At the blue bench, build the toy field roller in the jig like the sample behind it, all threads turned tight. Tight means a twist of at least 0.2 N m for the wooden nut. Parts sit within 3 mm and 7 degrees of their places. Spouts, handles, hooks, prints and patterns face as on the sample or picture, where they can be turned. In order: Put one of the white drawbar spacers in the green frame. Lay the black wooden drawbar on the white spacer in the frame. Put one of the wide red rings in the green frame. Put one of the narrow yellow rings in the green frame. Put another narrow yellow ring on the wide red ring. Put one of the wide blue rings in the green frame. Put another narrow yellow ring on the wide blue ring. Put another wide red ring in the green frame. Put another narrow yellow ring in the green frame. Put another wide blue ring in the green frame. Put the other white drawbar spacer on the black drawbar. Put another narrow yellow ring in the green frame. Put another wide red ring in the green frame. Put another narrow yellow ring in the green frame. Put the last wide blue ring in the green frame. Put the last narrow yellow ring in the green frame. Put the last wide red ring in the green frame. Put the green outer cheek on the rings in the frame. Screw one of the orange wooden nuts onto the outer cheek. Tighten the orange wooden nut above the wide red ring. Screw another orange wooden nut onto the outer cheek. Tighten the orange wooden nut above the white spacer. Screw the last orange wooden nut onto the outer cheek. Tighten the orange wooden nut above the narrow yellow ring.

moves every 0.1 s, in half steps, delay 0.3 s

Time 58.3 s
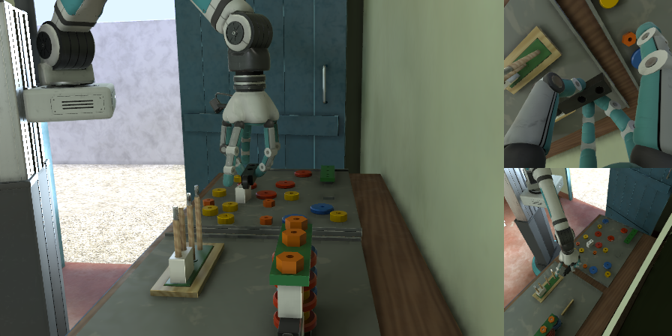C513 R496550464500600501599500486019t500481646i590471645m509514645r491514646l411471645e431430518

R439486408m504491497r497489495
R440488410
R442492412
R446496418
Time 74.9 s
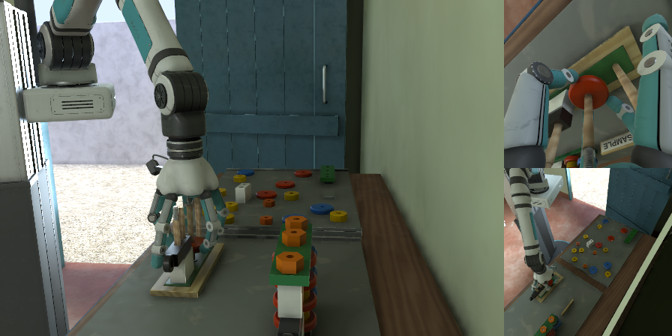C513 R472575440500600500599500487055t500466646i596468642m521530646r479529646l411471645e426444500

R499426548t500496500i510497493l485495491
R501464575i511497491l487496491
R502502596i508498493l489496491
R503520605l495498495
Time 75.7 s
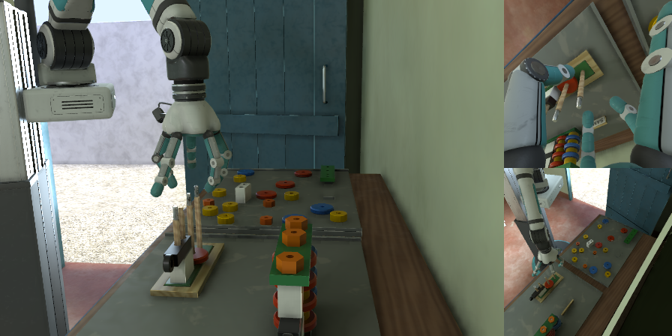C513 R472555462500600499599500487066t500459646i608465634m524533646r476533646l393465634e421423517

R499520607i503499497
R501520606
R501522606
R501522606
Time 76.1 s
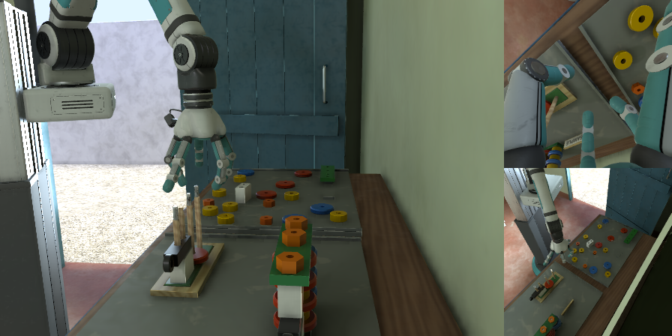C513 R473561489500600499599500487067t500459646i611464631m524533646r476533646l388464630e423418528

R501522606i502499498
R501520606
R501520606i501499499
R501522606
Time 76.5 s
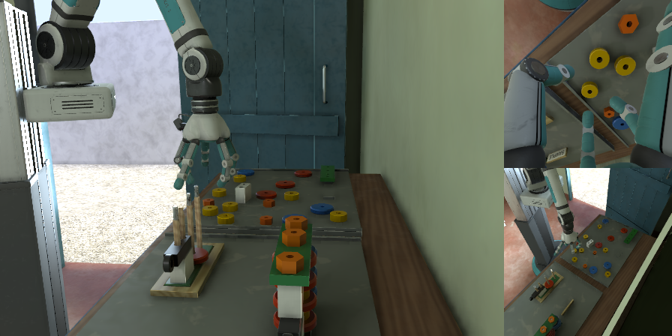C513 R473566509500600499599500487067t500459646i612464630m524534646r476533646l389464631e426417536

R500522604
R500522602
R501524594
R501526566
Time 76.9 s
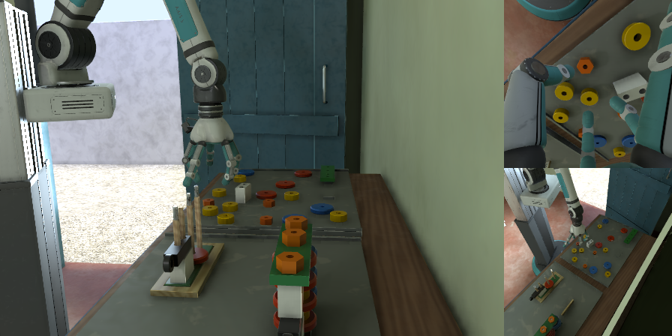C513 R474571533500600499599500487067t500459646i613463629m524534646r476533646l389464631e430417546

R499524536
R500514514
hold
hold
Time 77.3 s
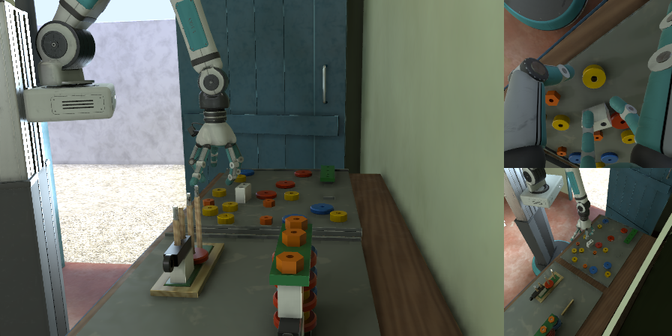C513 R474576553500600499599500487067t500459646i613463629m524533646r476533646l389464631e436419556

hold
hold
hold
hold
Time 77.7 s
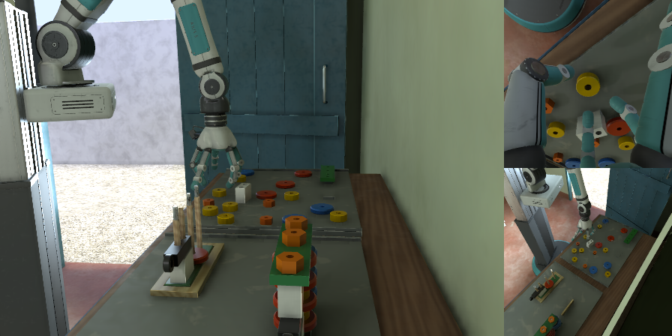C513 R474578555500600500599500487067t500459646i613463629m524533646r476533646l389464631e437421557

R499500498
hold
R499498498
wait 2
R499506498t500503500m498497500r502498500
R499514498t500506500m496495500r504495500
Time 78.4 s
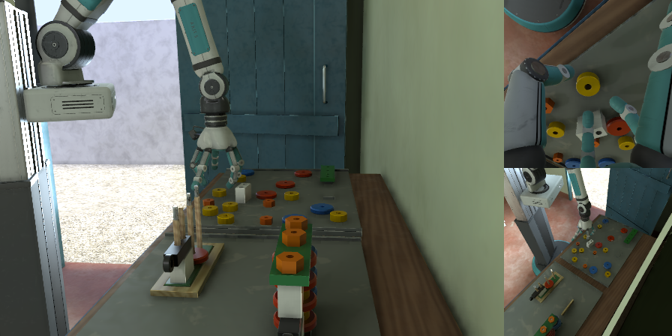C513 R474578555500600500599500487067t500459646i613463629m524533646r476533646l389464631e437421557

R499516498t500509500m494492500r505492500
R497514499t500510500m494491500r506491500
R497512499t500511500m493490500r507491500
R497510499t500506500m497496500r503496500
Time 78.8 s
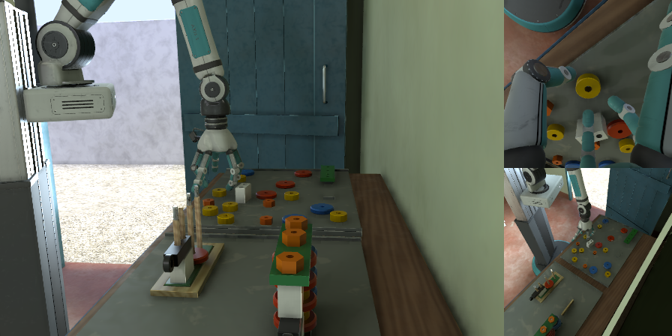C513 R475581555500600500599500487059t500463646i613463629m522530647r478530646l389464631e439422557

R497508499t500503499i499501501m498497499r502497499l500500499
R499504498t500506497i496502504m496494497r504495497l502501502
R500502500t500507497i493502506r504494497l506502505
Rl506502505
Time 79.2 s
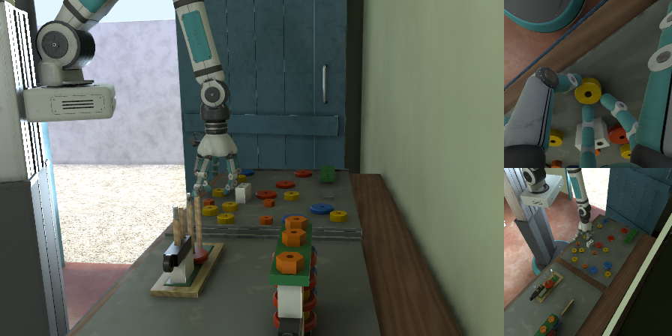C513 R474583555500600500599500487038t500474646i613463629m516522647r484522646l389464631e441424557

Ri494502505l506502505
Rt500506498i494502505m496495498l506502505
Ri494502505
R499496498i495502504r504495498
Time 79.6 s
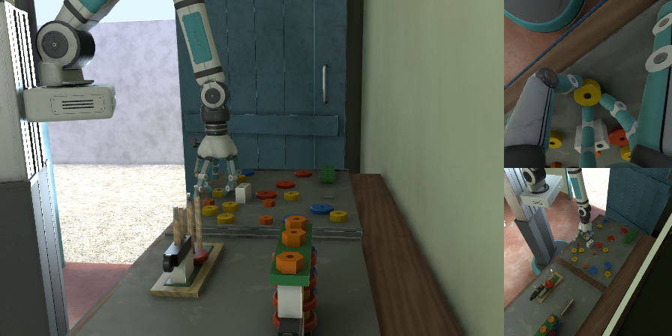C513 R474584555500600500599500487034t500475645i606465635m515520646r485520645l396466637e441425557

R498480497t500507497
R497462492
R497448466
R497446436
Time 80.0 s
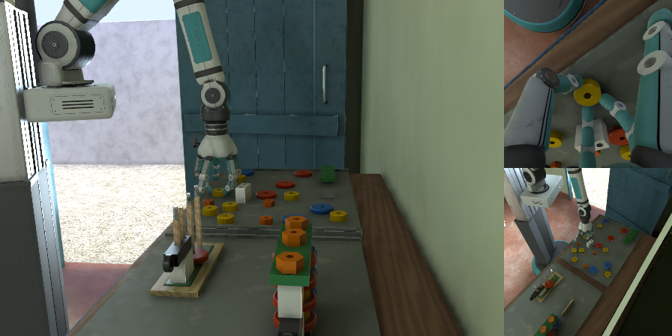C513 R475582554500600500599500487034t500475646i600468640m514520646r485520646l400468640e440424557

R496454412
R497466402
R500470398
R500470398
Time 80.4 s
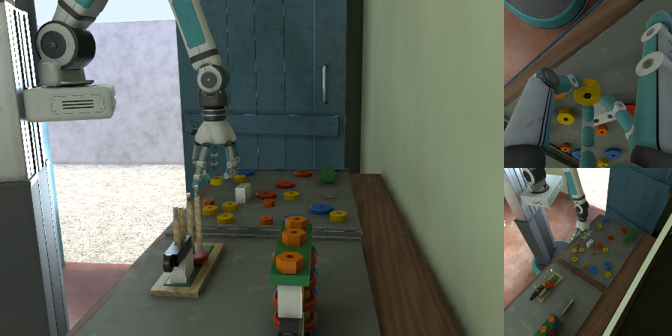C513 R474573545500600500599500487034t500475646i599468640m514520646r485520646l400468640e433418553

R498470400
R495470399
R497470398
R498470400
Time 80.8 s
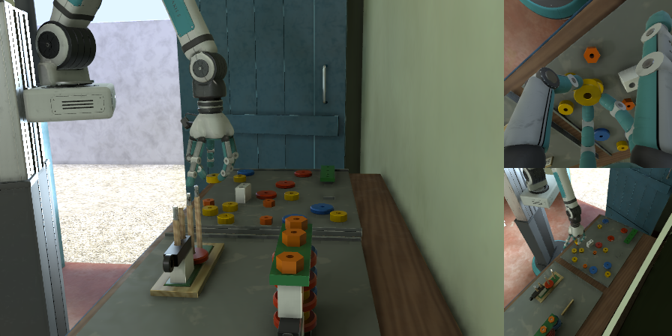C513 R474565519500600500599500487034t500475646i599468640m514520646r485520646l400468640e426415540

R497470402
R496470401
R498470400
R499468401
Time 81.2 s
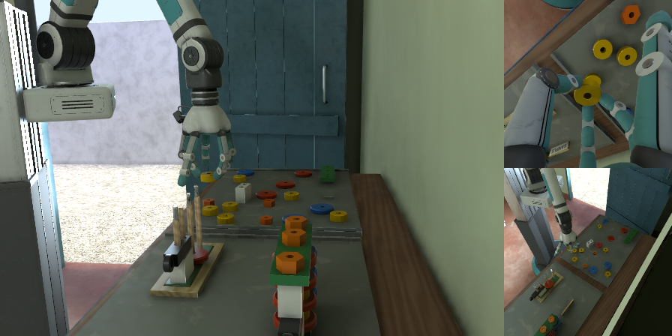C513 R474559500500600500599500487034t500475646i599468640m514520646r485520646l400468640e423415534

R497468402
R496470401
R497472402
R498476411
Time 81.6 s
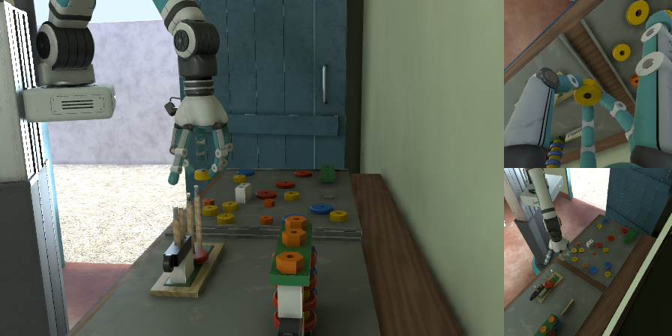C513 R474553477500600500599500487034t500475646i599468640m514520646r485520646l400468640e420417526

R499486434
R498498459
R498502482
hold
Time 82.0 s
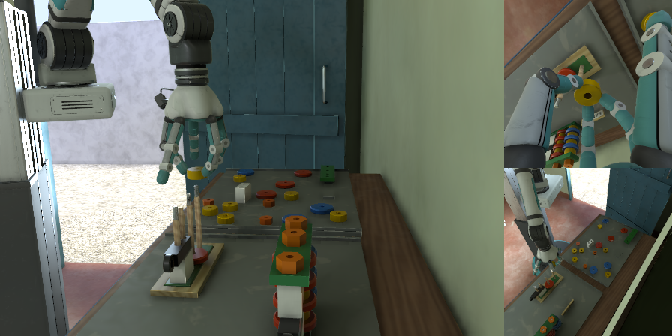C513 R474547456500600500599500487034t500475646i599468640m514520646r485520646l400468640e419422517

hold
hold
R498498501
hold
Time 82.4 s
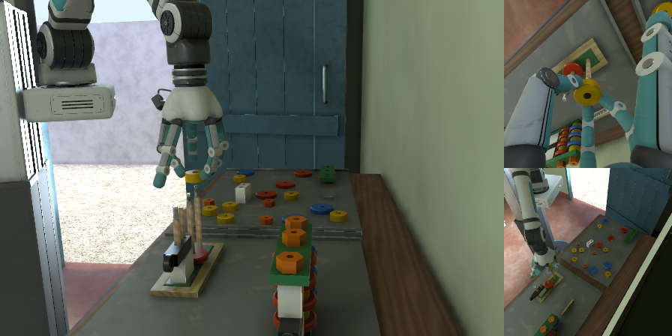C513 R474548452500600500599500487034t500475646i599468640m514520646r485520646l400468640e420424514

R498498504
hold
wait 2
R498506504
R499516506
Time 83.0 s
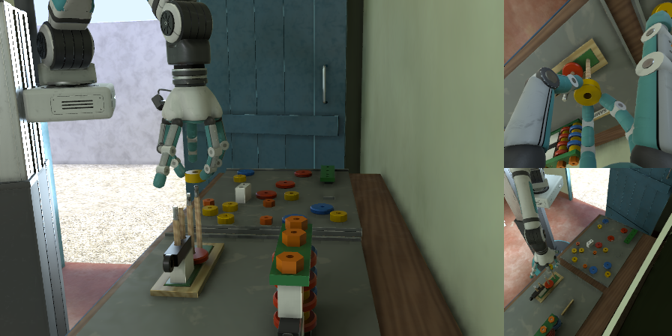C513 R474548453500600500599500487034t500475646i599468640m514520646r485520646l400468640e420424514

R498522504
R499524503
R498530501
R498538501
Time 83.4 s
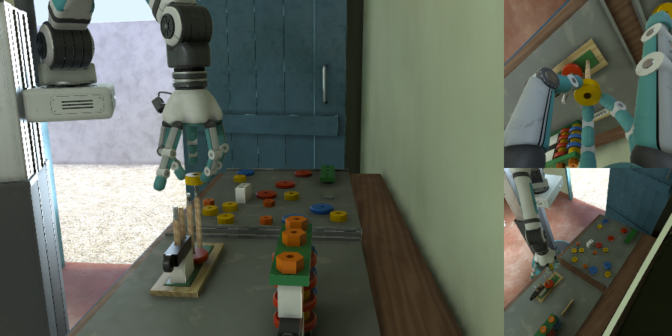C513 R474551453500600500599500487034t500475646i599468640m514520646r485520646l400468640e421425513

R498552501
R499564503
R499568503
R498564501
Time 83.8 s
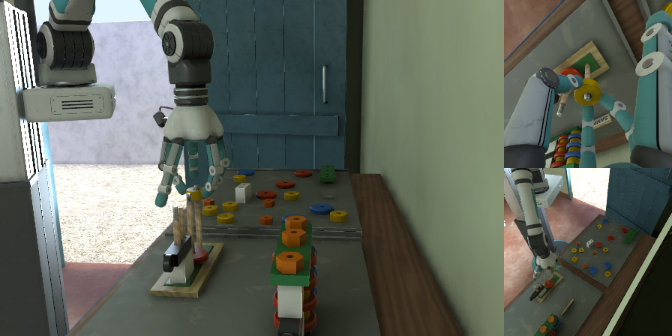C513 R474559453500600500599500487034t500475646i599468640m514520646r485520646l400468640e423430510

R497550502
R497534502
R498516501
hold
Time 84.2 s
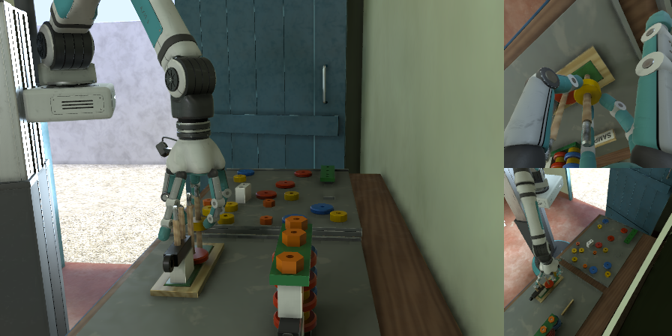C513 R474574453500600500599500487034t500475646i599468640m514520646r485520646l400468640e427438506

hold
Rt500505498m497496498r503497499
R498498501500498500500t500502499m499499499r501499499
Rt500499500m500501500r500500499
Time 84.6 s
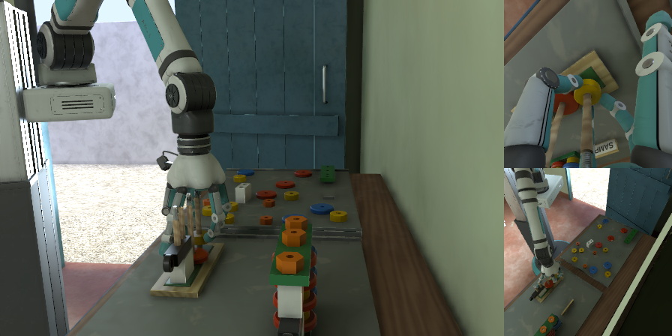C513 R474577453500600500599500487034t500475646i599468640m514520646r485520646l400468640e428439505

R498494501r499500500
R499478503t500499500m501501500r499501500
R498460504t500499500
R497434502t500497500m502502500r498503500
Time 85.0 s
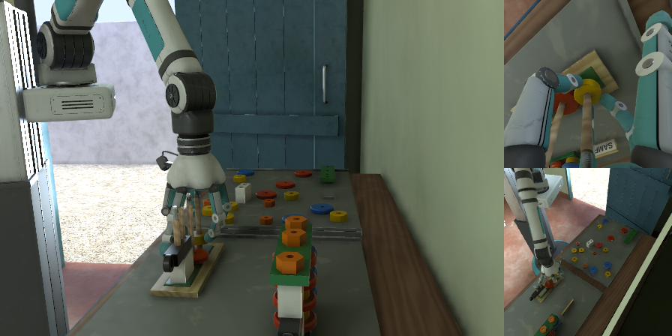C513 R474577453500600500599500488036t500474646i599468640m515521646r484521646l400468640e428439505

R498414504t500493500i504499497m504506500r496506500l496499497
R500408514t500490500i506498496m506509500r494508500l493498495
R503420531i510496491l493498495
R508462561i509497493r497504501l493497494
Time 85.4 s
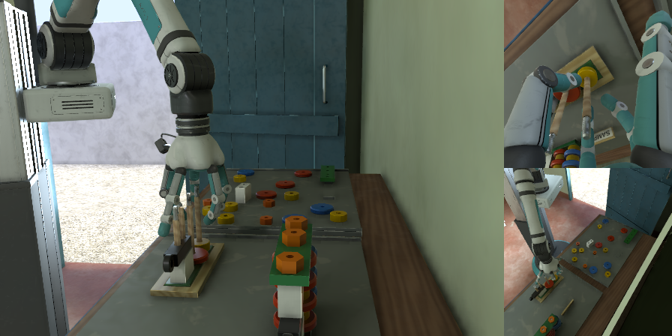C513 R474566453500600500599500488040t500472646i600468640m516522646r483523646l400468640e425434508

R512508587i507498494l495498495
R513530596i505498496
R513532596i503499497m501500500l496499497
R512534594t500499501
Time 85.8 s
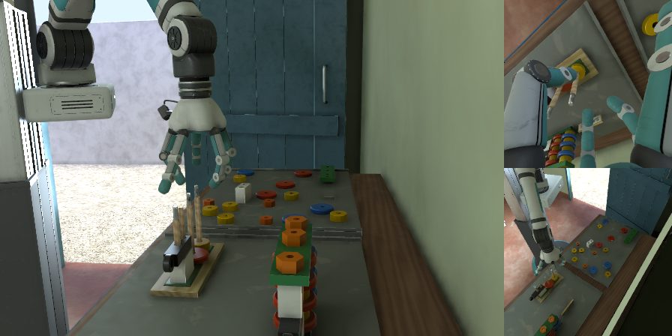C513 R475554463500600500599500488059t500463646i609465633m522530646r478530646l393465634e421424516

R512534594i501500499
R512532594l497499497
R512530597
R511532595i504499496l498499498
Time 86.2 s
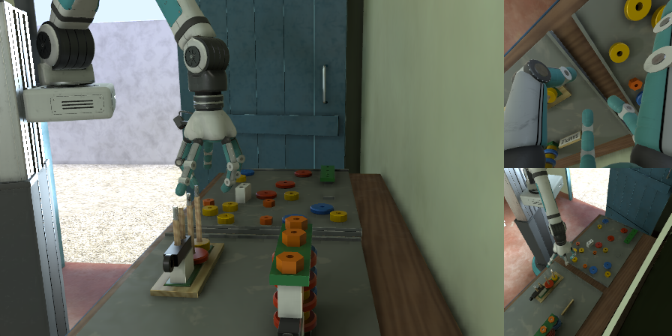C513 R478562484500600500599500488060t500462647i610464632m522530646r477530647l390464632e425422524

R511532592i503499497
R512534590
R511534581502502499500
R508530557
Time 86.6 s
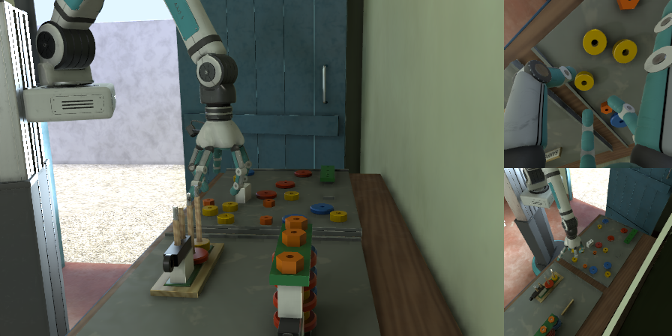C513 R481570505500600499599500488060t500462647i611464631m522530646r477530647l387463629e431422532

R501526532
R498516511
hold
hold
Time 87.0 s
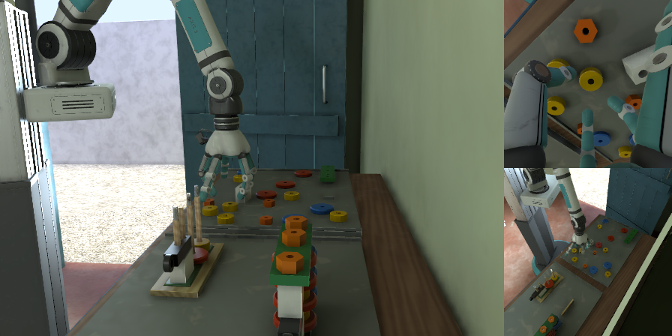C513 R484578521500600500599500487060t500462647i611464631m523530646r477530647l387463629e438425539

R498498501
R498500501t500503500i502499498m499499501r502498500
R498512501t500506500m497496501r504496500
R500524500t500509500m495494500r505493500
R500526500t500510500m494492500r506491500
